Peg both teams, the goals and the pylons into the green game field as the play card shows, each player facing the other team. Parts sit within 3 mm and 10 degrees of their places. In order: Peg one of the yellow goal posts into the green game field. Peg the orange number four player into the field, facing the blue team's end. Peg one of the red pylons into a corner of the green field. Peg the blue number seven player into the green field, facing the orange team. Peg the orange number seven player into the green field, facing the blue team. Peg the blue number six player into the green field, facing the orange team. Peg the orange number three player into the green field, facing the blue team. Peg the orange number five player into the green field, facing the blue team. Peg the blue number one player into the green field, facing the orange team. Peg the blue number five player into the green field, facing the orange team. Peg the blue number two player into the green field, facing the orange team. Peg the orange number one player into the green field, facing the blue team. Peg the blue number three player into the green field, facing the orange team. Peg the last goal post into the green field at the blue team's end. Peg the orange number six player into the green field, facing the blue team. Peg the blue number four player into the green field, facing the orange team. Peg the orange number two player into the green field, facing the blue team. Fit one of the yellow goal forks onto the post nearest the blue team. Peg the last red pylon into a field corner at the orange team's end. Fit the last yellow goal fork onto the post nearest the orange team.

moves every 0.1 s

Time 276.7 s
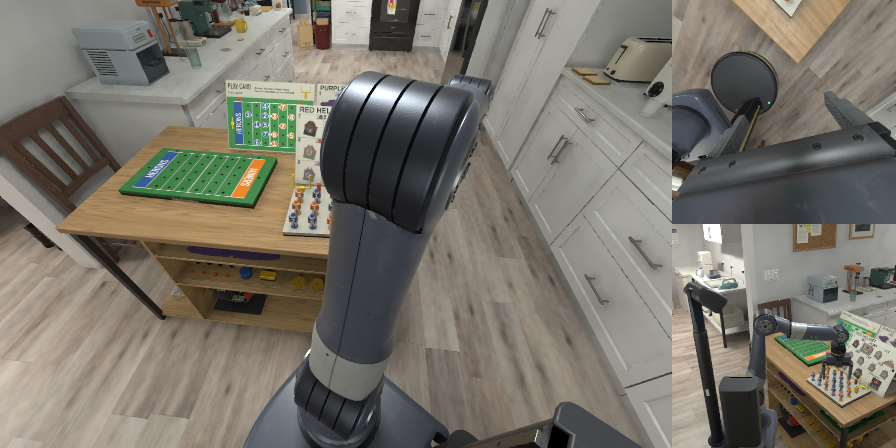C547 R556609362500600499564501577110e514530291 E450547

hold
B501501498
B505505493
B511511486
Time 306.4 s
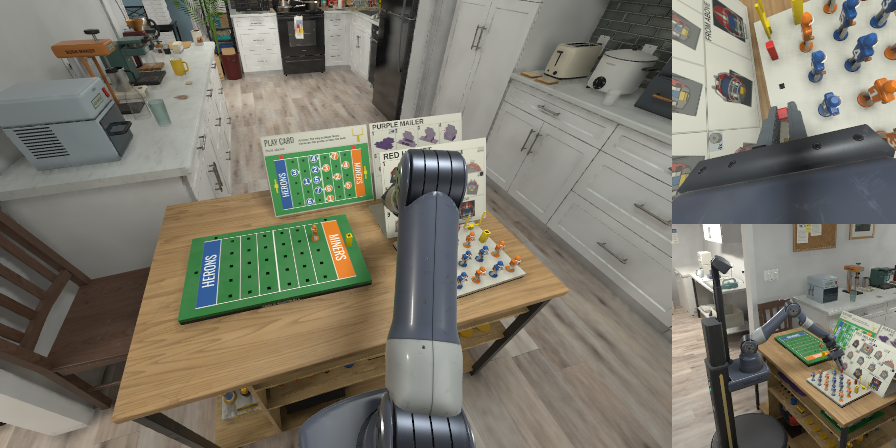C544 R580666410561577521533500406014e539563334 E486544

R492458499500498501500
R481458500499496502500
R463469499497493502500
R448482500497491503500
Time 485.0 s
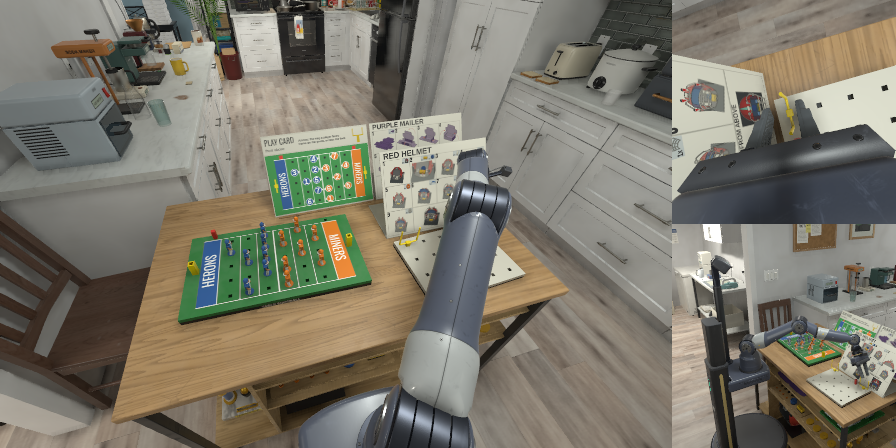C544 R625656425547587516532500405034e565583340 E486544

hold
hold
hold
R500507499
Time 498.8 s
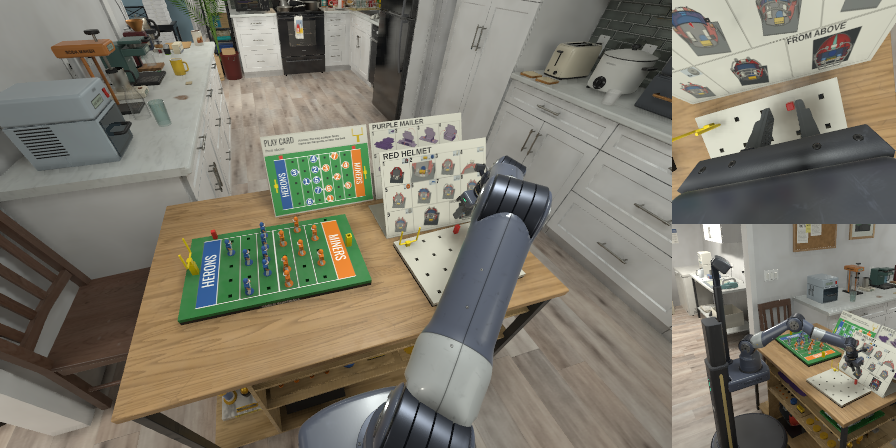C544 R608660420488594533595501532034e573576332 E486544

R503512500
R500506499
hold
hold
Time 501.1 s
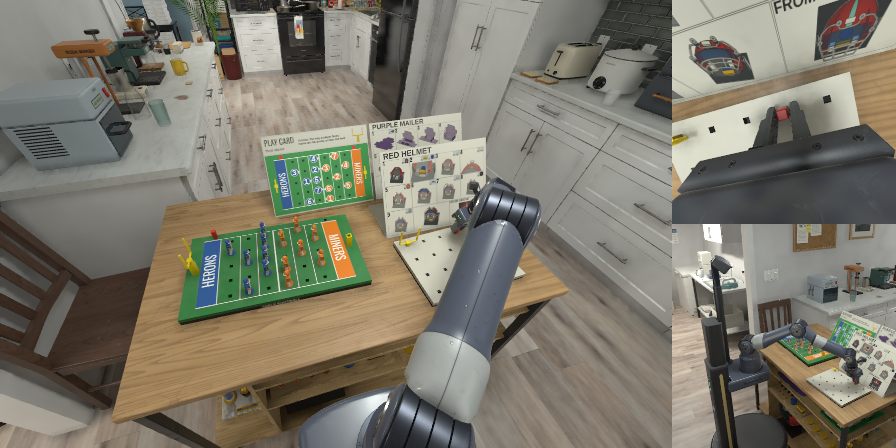C544 R608676420489594532595500532016e575584335 E486544

hold
hold
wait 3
R500496499
R500491499
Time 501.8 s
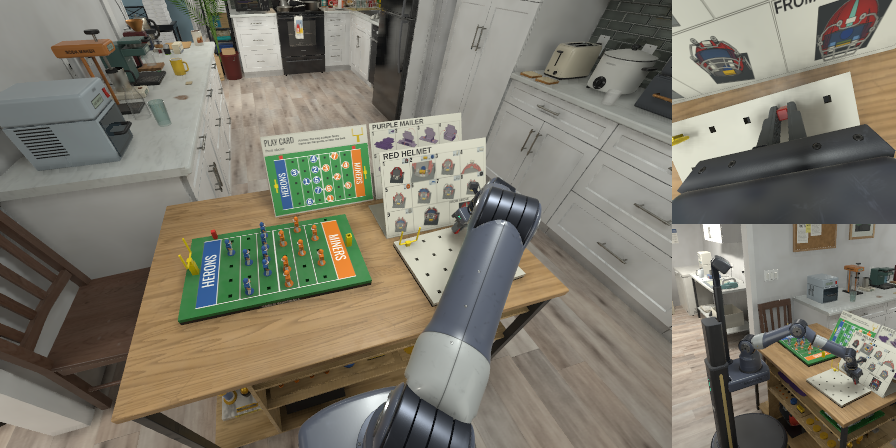C544 R608676420489594532595500532013e575584335 E486544

R500484499
R499477499
R497468499
R493461500
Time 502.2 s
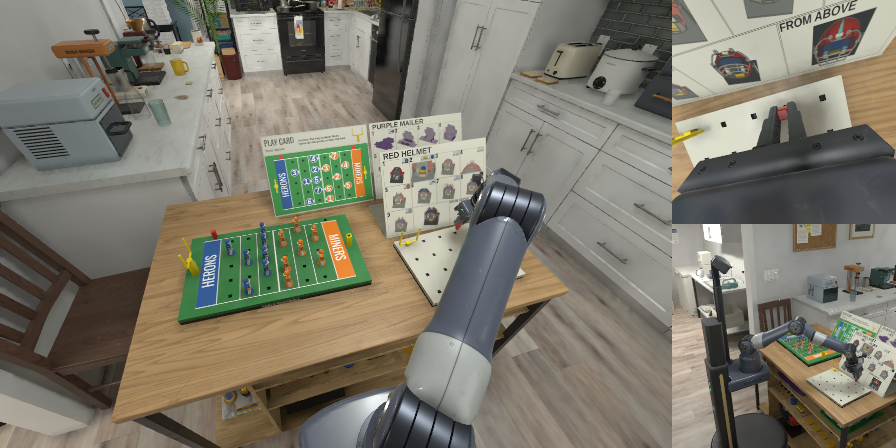C544 R608666420489594533595500532013e574579333 E486544

R485456501
R475455502500501500500
R463459504
R454465505
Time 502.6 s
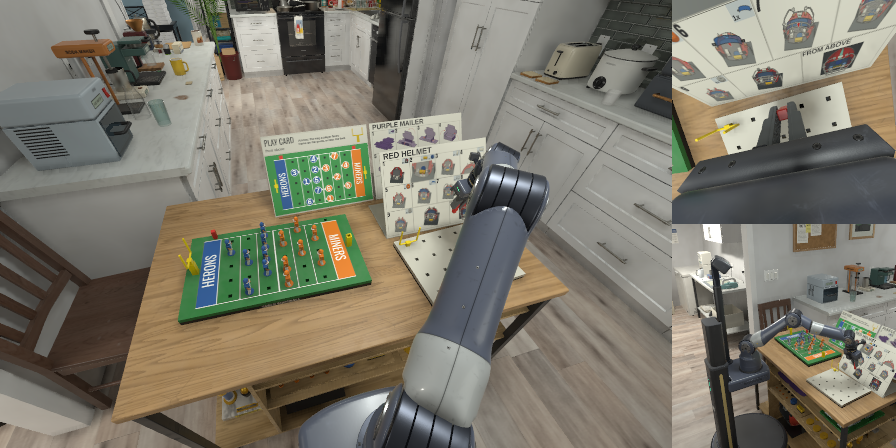C544 R598648422490594533595500531013e567568330 E486544

R447473506
R442479507500501501500
R440485507
R438488507500501500500
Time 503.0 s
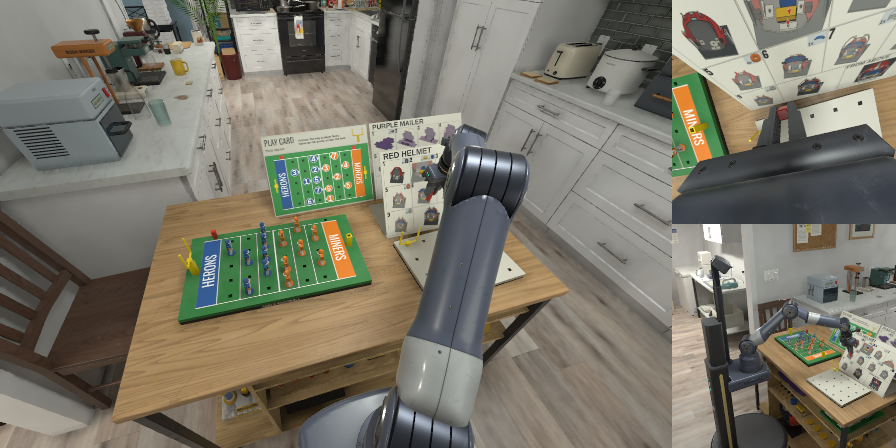C544 R574639425490594533595500530013e554559328 E486544

R437493508500501500500
R437496508
R436499508500501501500
R437500507
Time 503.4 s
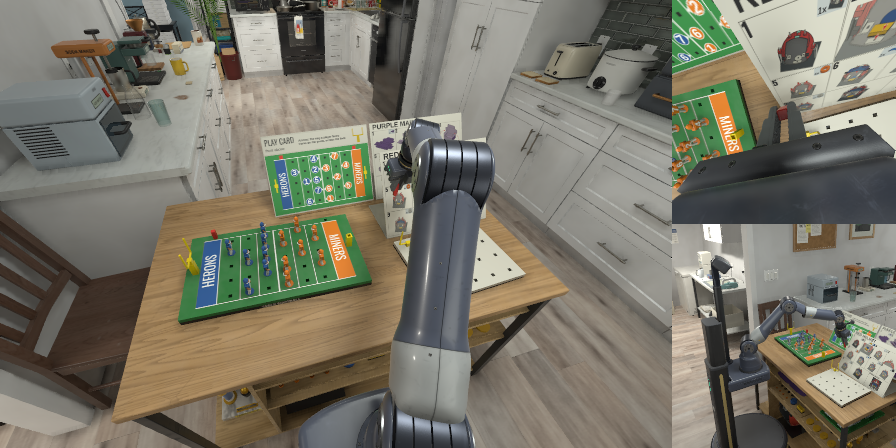C544 R547637429490594533596500528013e542557328 E486544

R438503508500501500500
R438506508500501500500
R439510508501501501500
R441514507501501501500
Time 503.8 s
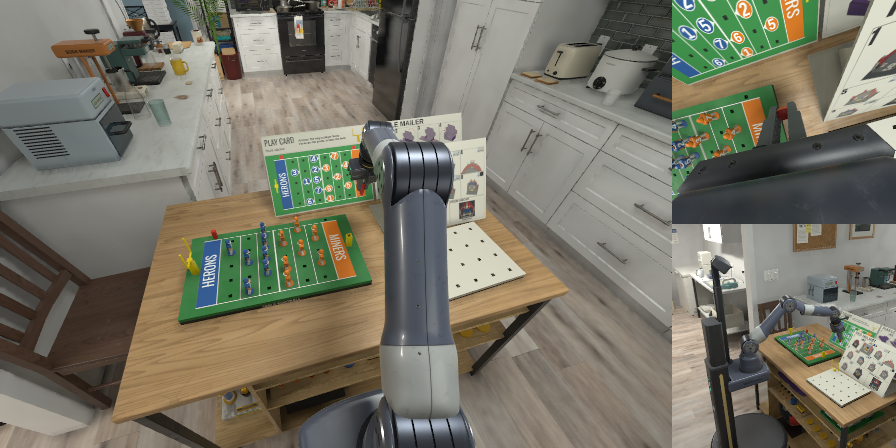C544 R520640432491594533596500527013e530559331 E486544

R444521507500501500500
R449528507500501500500
R459535505
R468540503
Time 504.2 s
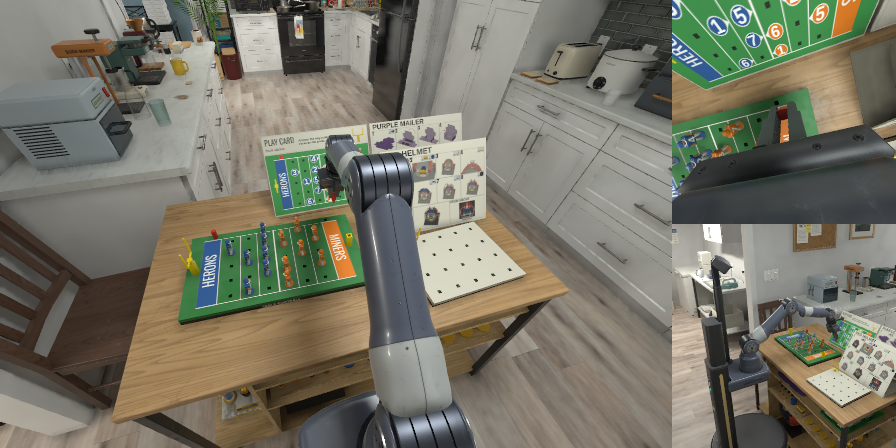C544 R498652435492594533597500525013e519568337 E486544

R481538502
R491533501
R497522500500501501500
R499513499500501500500
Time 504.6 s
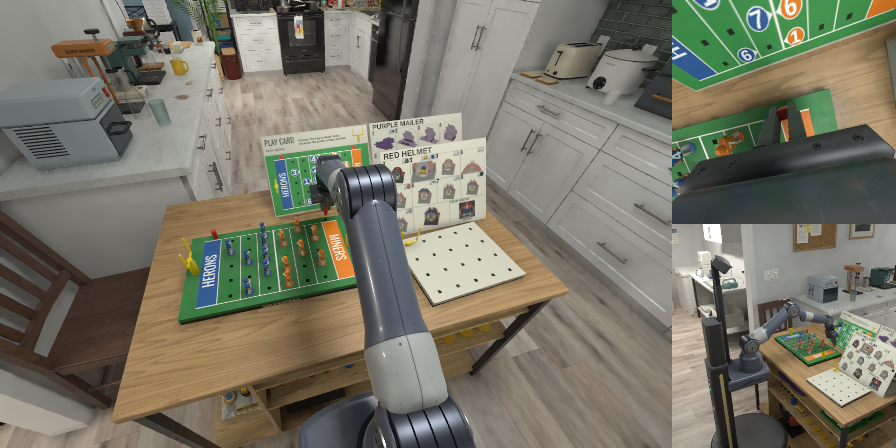C544 R493666436491594533597500525013e515575341 E486544

R500505499
hold
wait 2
R501499500
R501501499
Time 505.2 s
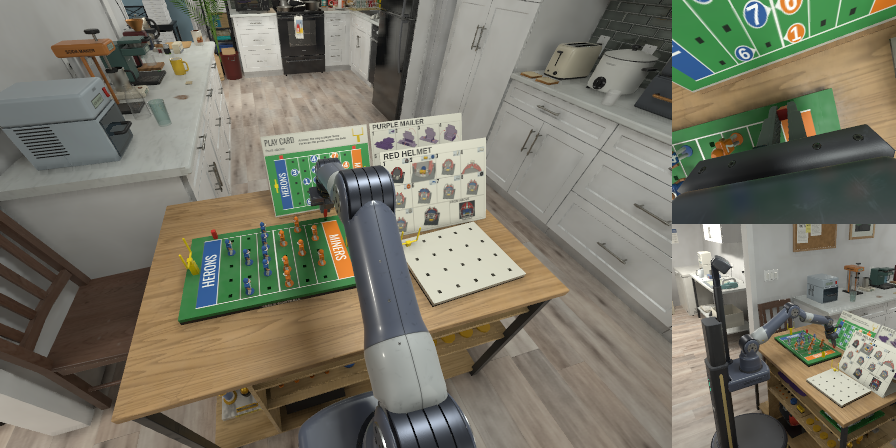C544 R492668436492594533597500525013e515576341 E486544

R501503497
R501505497
R500504498
R500505499
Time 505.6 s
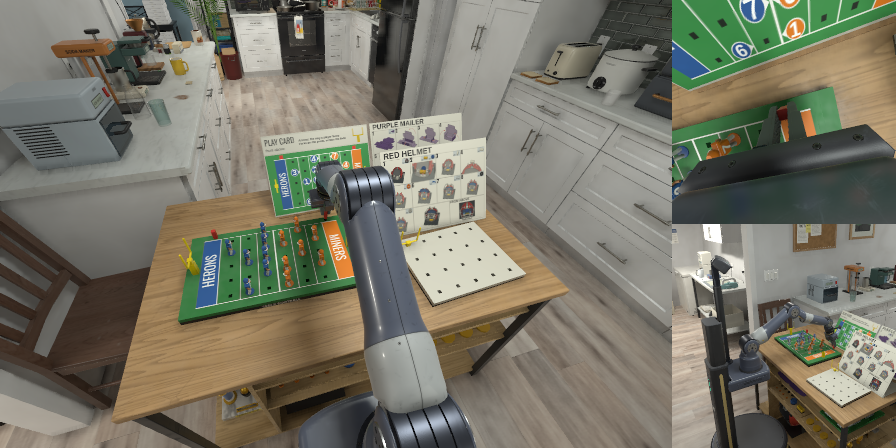C544 R492670435492594533597500525013e515576341 E486544

R501506499
R501507499
R501506499
R500505500
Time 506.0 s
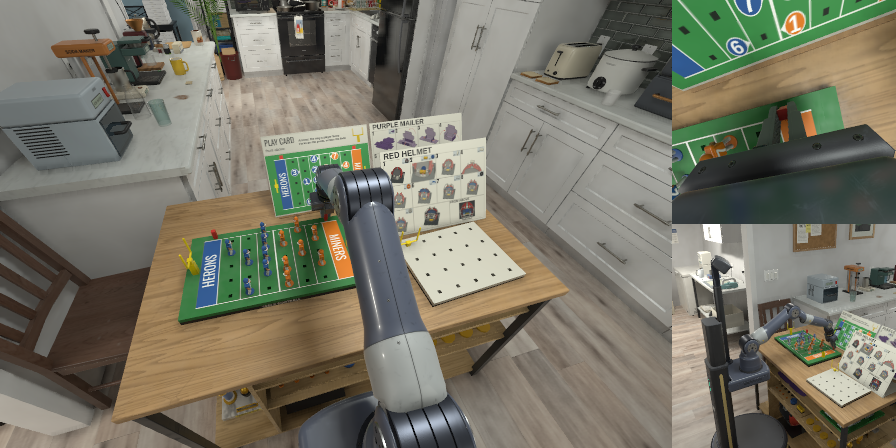C544 R492673435492594533597500525013e515578342 E486544

R500505500
R500503499
R500501499
hold
hold
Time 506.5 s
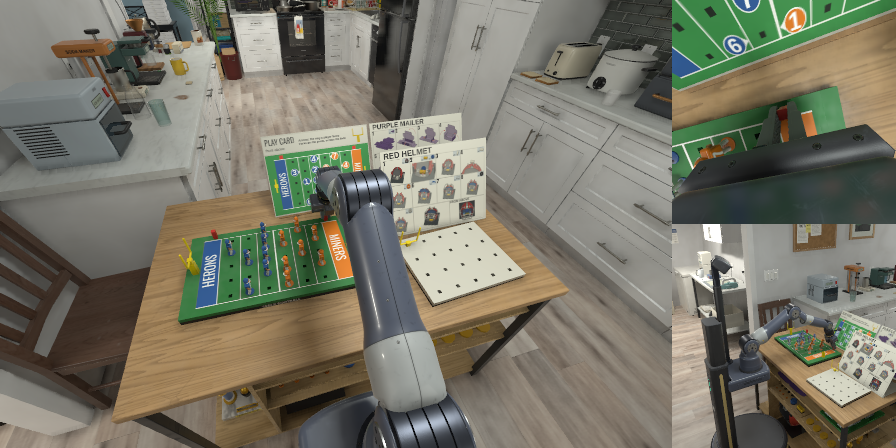C544 R492674435492594533597499525013e514578343 E486544

R500500499500500501516
hold
R501500499500500500500
hold
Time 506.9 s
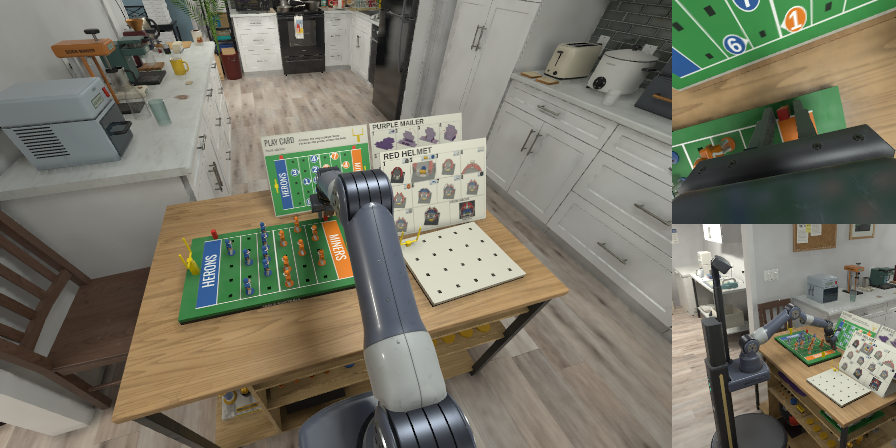C544 R492675435492594533597500525029e515578343 E486544

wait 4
R501499500
hold
hold
hold
R501493499
R501485499
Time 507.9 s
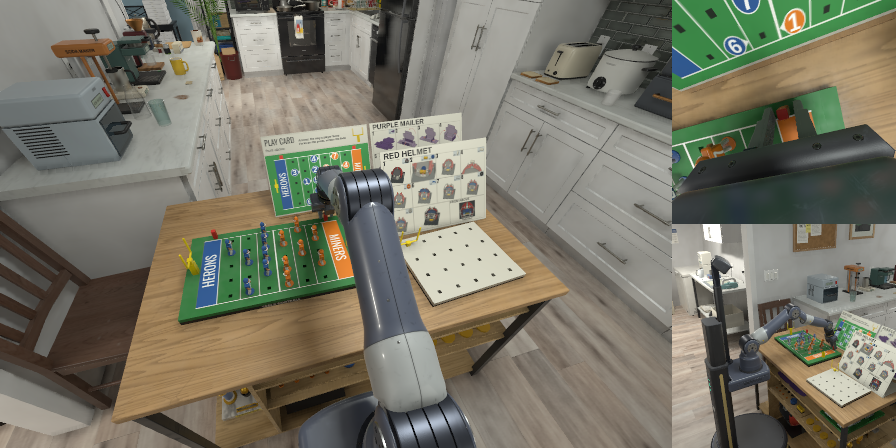C544 R493674435492594533597500525029e515578342 E486544

R503472498499503501500
R509463496498508502500
R525463488496516503500
R542470481494524503505
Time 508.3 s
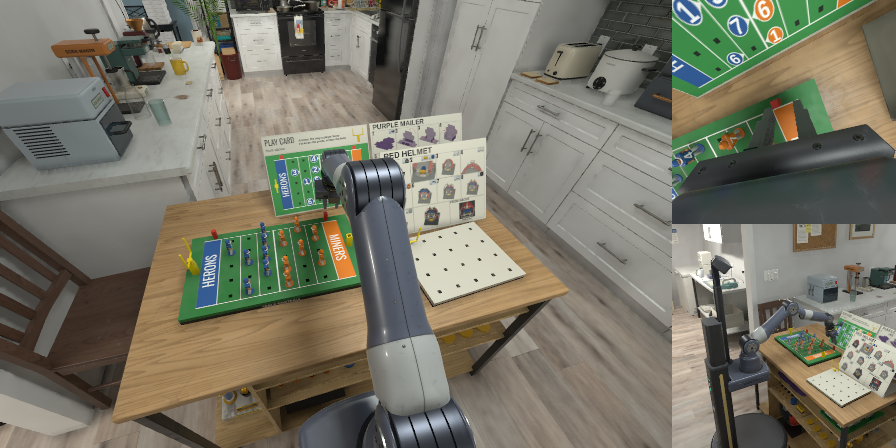C544 R500659432494595530600503508029e518570338 E486544

R553481477493530504500
R556491475492534504500
R555497475493535503500
R553499476494535501500
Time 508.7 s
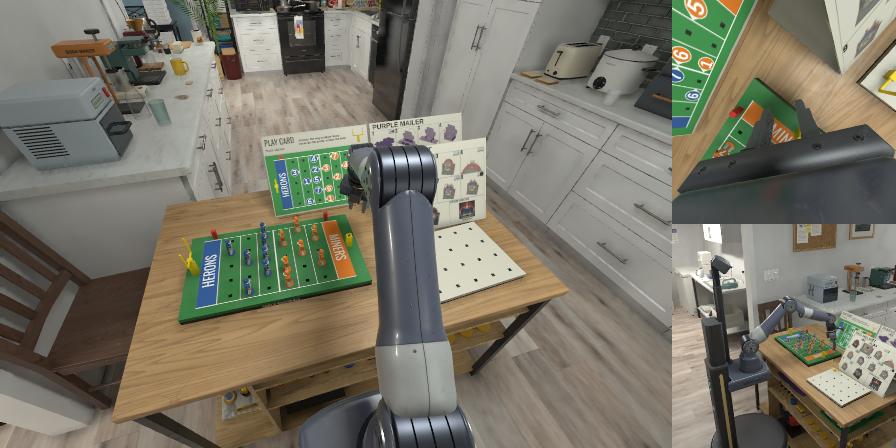C544 R520655423501597522593507465034e527562333 E486544

R554500475495535501500
R555500475495535500500
R556500474496534499500
R557499474497533498500
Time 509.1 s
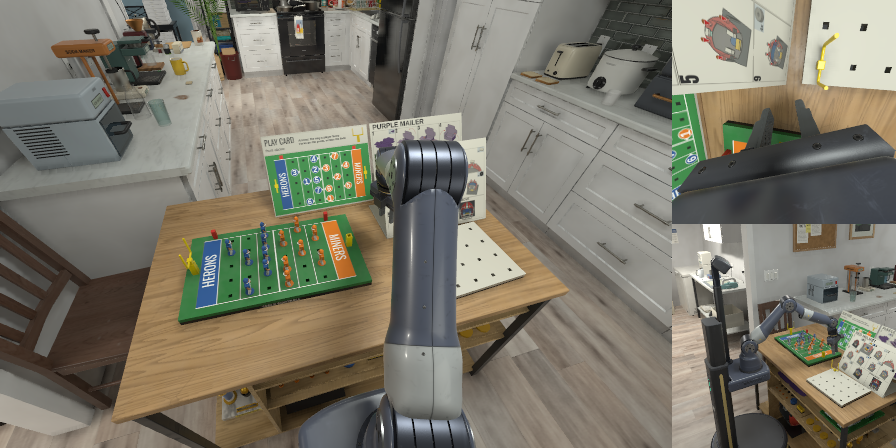C544 R544656413510599512563503422034e535558330 E486544

R552500476498528498500
R542502481499521499500
R528503487500513499500
R516504492500507499500
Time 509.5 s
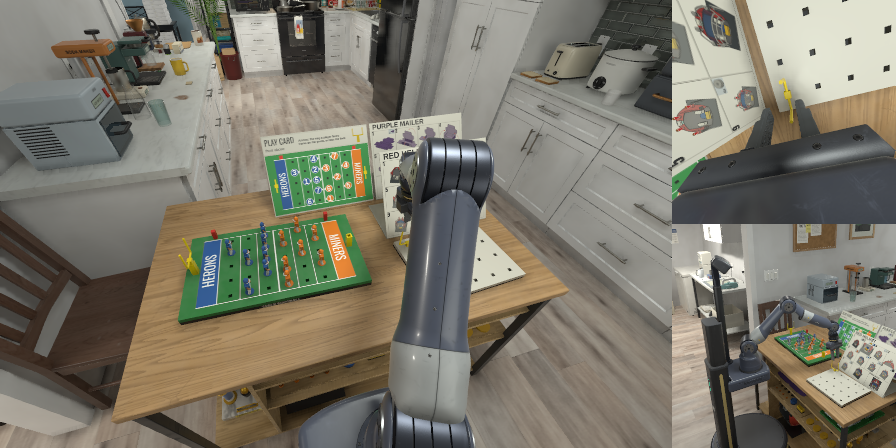C544 R563657405515599506534501406034e542556328 E486544

R507502496
hold
hold
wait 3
R499500499
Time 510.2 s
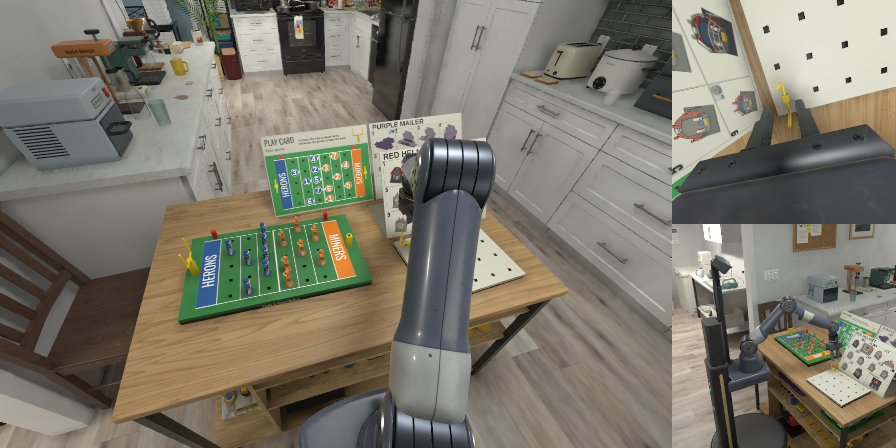C544 R564657404516599506532500405034e543556328 E486544

hold
hold
hold
R500506500
R500515500
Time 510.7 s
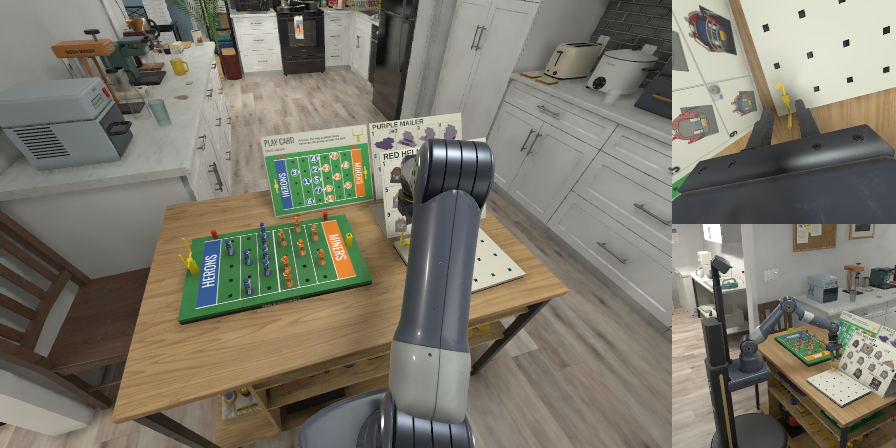C544 R563659404516599506532501405034e543557328 E486544

R501527500
R501535499
R500535499
R500529499
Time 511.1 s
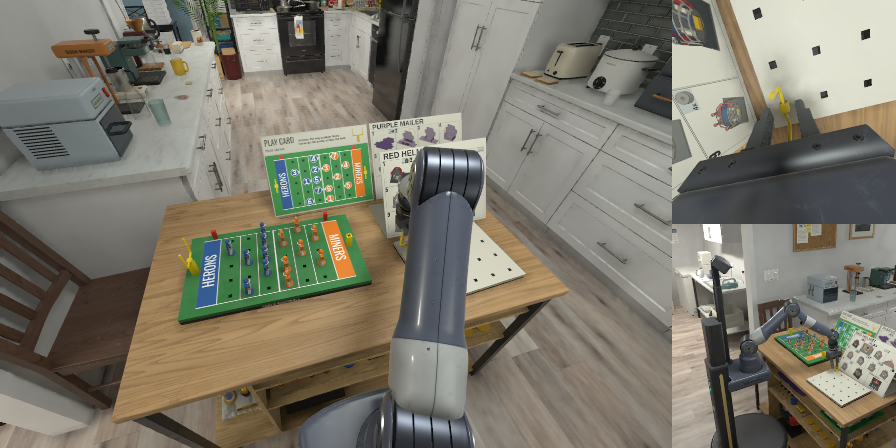C544 R564673404516599506533500405034e544563333 E486544

R500520500
R500512500
hold
R500500499
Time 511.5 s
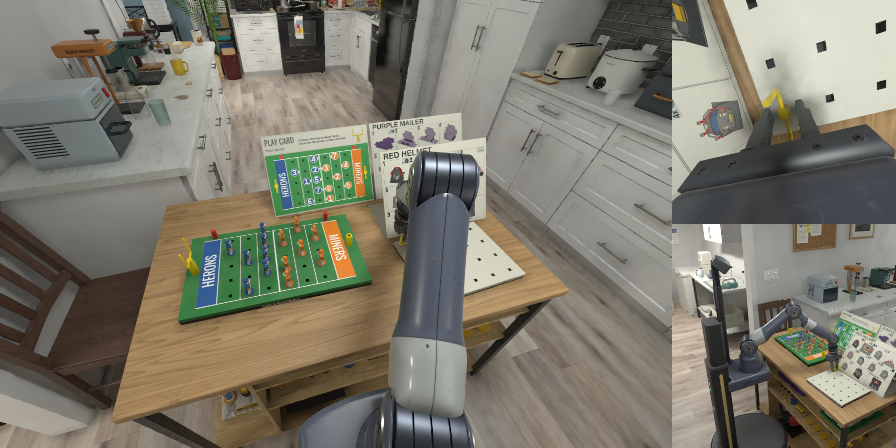C544 R564678404516599506532500405034e544566336 E486544

R500499499500500500466
hold
hold
hold
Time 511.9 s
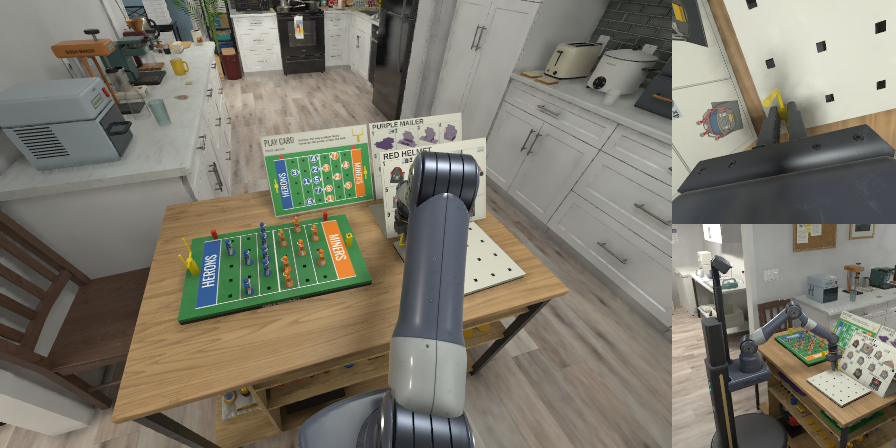C544 R564678404516599506532500405014e544566336 E486544

hold
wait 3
R500496499
R500492499
R500485499
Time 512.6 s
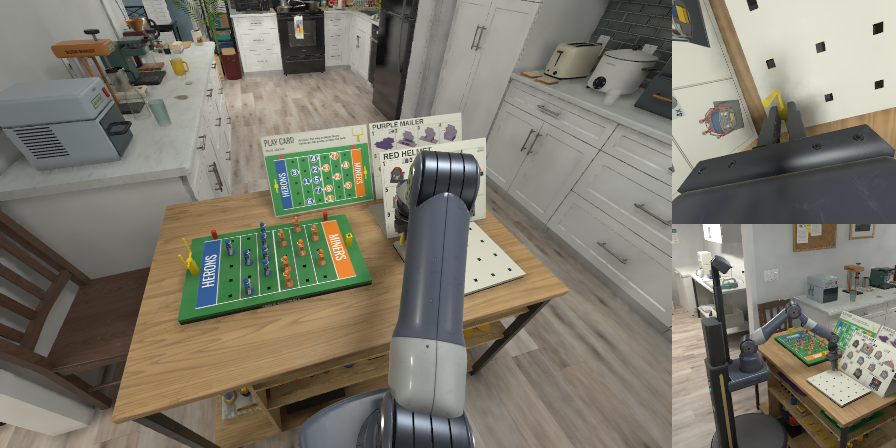C544 R564677404516599506532500405013e544565335 E486544

R499479499500499500500
R496472499499493500500
R490468499499485501500
R479471499499477502500
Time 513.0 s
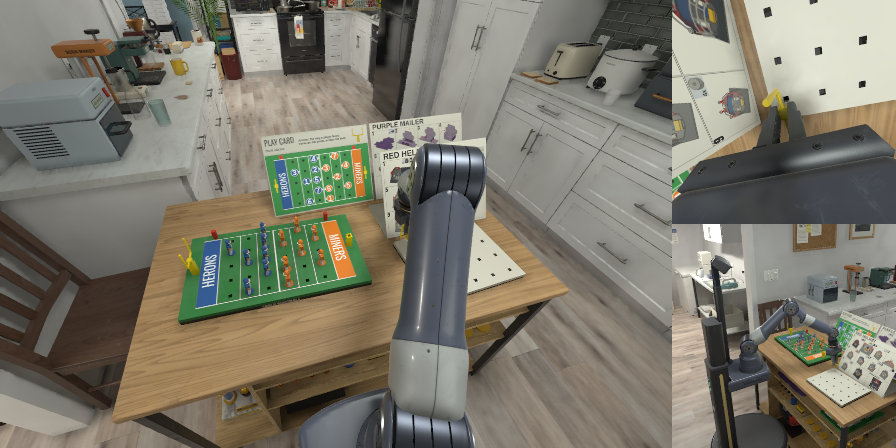C544 R562667404515599506540500408013e543559331 E486544

R469478499498471502500
R464485499498468501500
R464491499499468501500
R466495499500470501500
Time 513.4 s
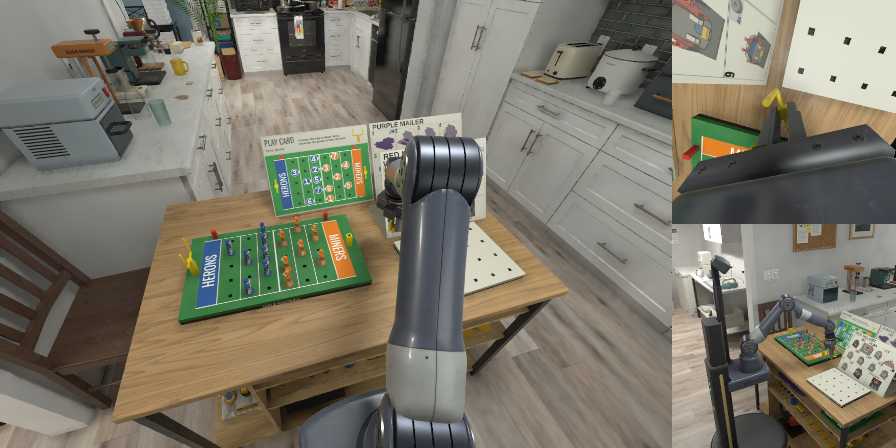C544 R547659404509599510578499438013e537554327 E486544

R465497499500469501500
R464498499501468501500
R465499499501469501500
R463499499502469500500
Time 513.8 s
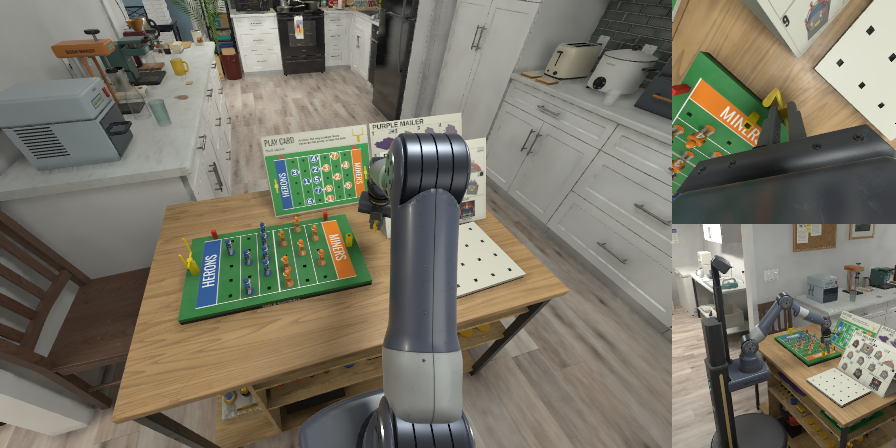C544 R532658404502599513598501480013e532553325 E486544

R461499499502470500500
R463499499502473500500
R467500499502479500500
R478502499502487500500
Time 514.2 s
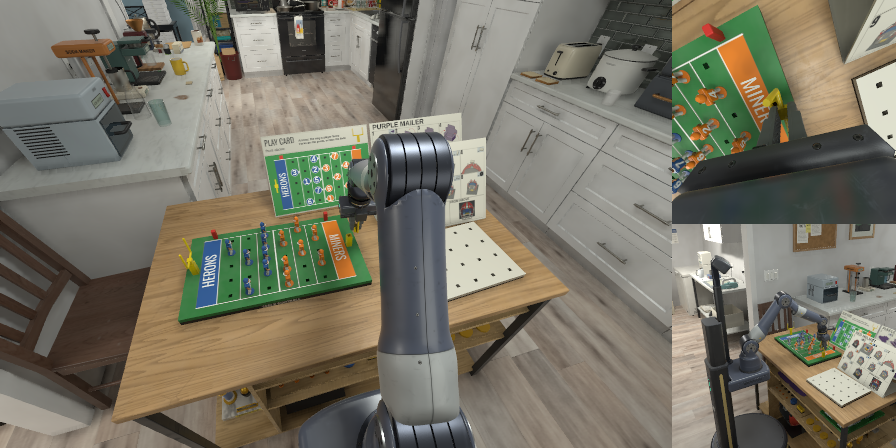C544 R516658404497599516598500519013e526552324 E486544

R490504499501494500500
R497503499
hold
hold
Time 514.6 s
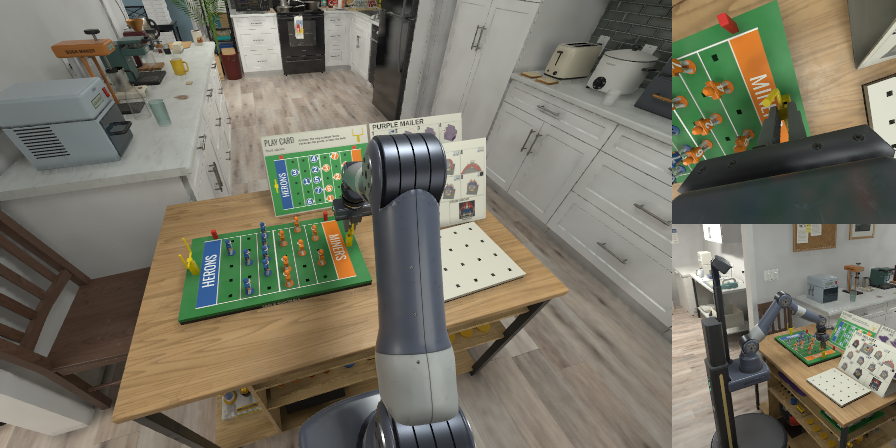C544 R513659404496599516597500525013e525553325 E486544

hold
hold
hold
R501499499
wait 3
R501503499501500500500
R500507499
R500509499501501500500
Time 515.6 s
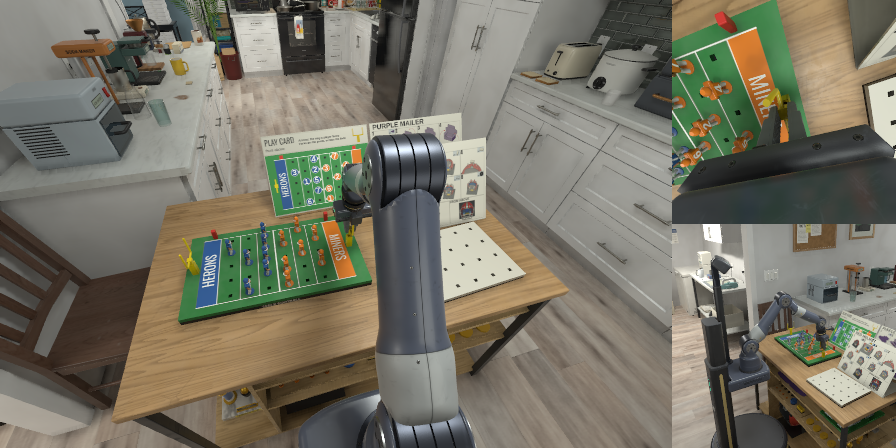C544 R513661404496598517597500525013e525553325 E486544

R500508499
R500508499
R500507500
R501506500
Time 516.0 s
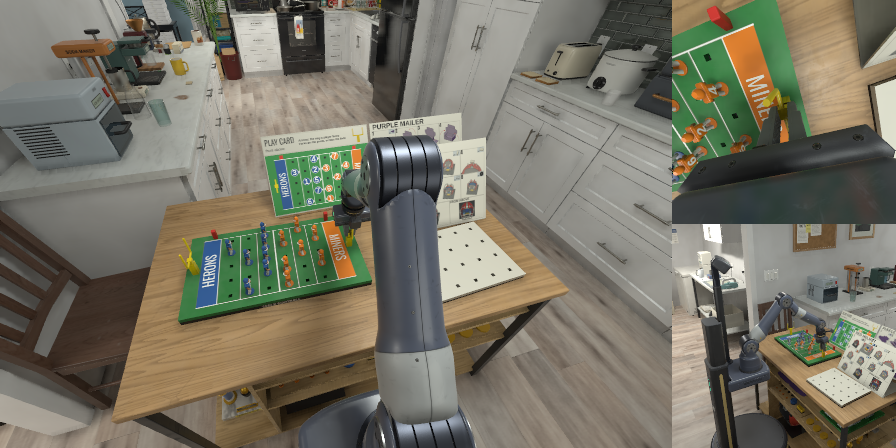C544 R513665404496598518597500524013e525555327 E486544

R501504499
hold
R501503499
hold
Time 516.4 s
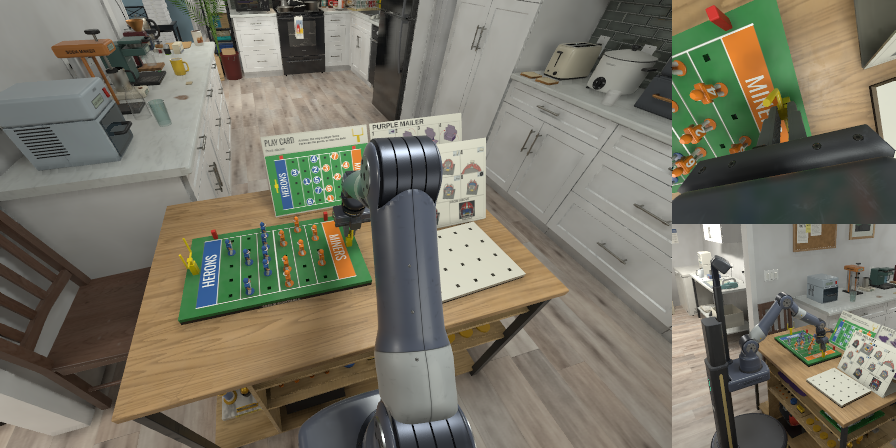C544 R513665404496598518597500524013e525555327 E486544

hold
R501503499500500500516
hold
hold
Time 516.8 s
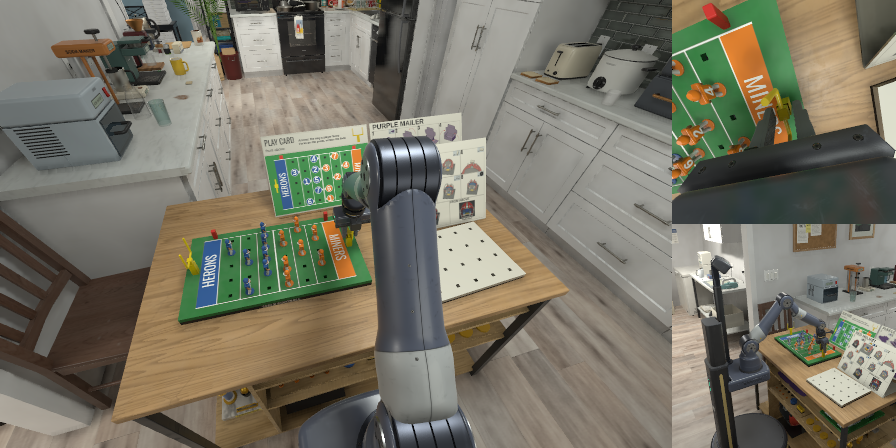C544 R513666404496598518597500524029e525555327 E486544

hold
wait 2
R500493499
R500485499
R500472498499503501500
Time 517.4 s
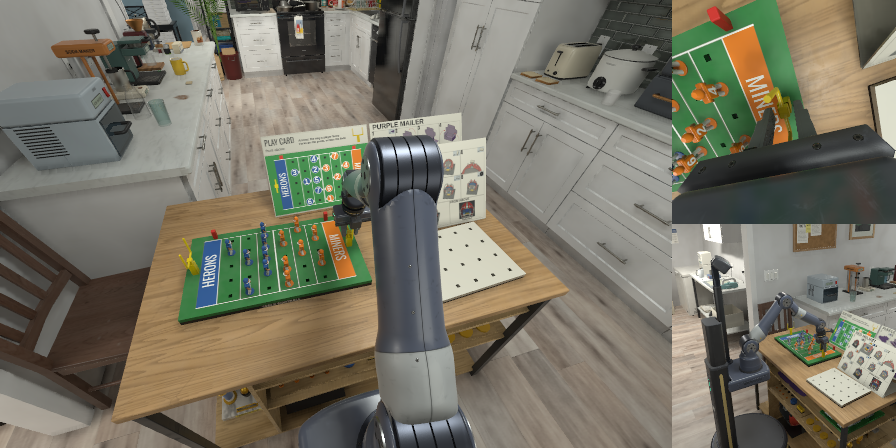C544 R513663404496598518597500524029e525554326 E486544

R501462498497507501500
R501455498495515501500
R501451497493522501531
R501450497491526501500
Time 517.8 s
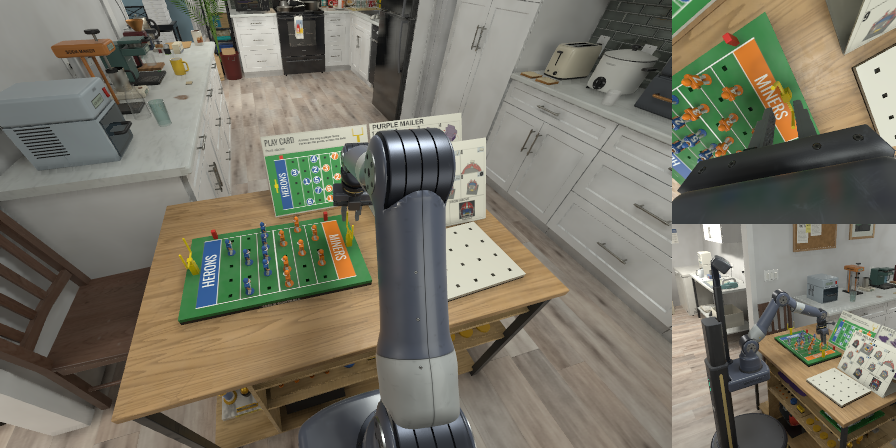C544 R513645403498599512600502503032e525549320 E486544

R501451497491526501500
R501457497493522500500
R501464497495517500500
R501476498496511500500
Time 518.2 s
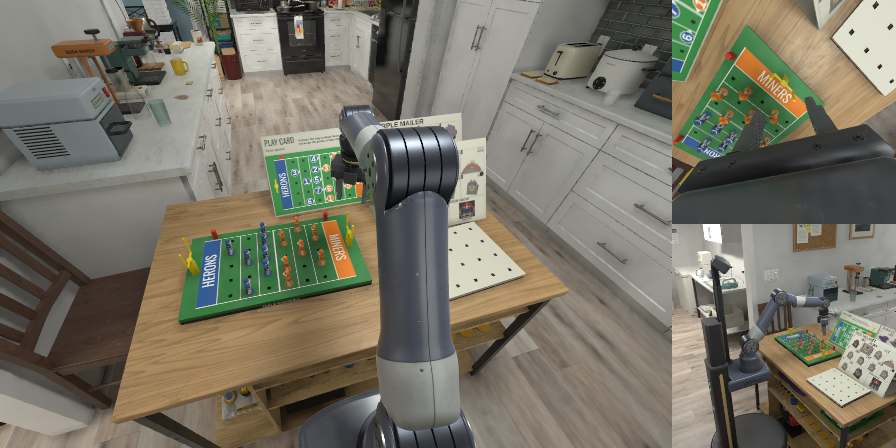C544 R513627402500600502595501470060e525548319 E486544

R501485499498506500500
R501494499
hold
hold
